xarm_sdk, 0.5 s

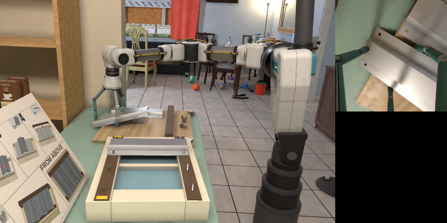R 745 -151 27, 5 1 -100, -98 -19 -5, 132, tips 0 -70 200, 63 34 200, -66 36 200. Base. Camera 257 992 483, 18 -93 -32, -98 -21 4
arm.set_servo_cartesian([745.2, -150.7, 27.1, -177.1, 0.0, -79.2])
arm.set_gripper_position(641)
arm.move_thumb(0.0, -69.6, 200.0)
arm.move_index(63.3, 33.9, 199.8)
arm.move_middle(-66.4, 36.2, 199.9)
base.move(0.0, 0.0, 0.0)

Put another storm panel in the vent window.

arm.set_servo_cartesian([726.4, -125.2, 74.3, -160.5, 0.2, -78.7])
arm.set_gripper_position(549)
arm.move_thumb(0.0, -66.2, 200.5)
arm.move_index(51.1, 29.5, 200.8)
arm.move_middle(-52.6, 30.6, 200.8)
base.move(0.1, 0.0, 0.0)
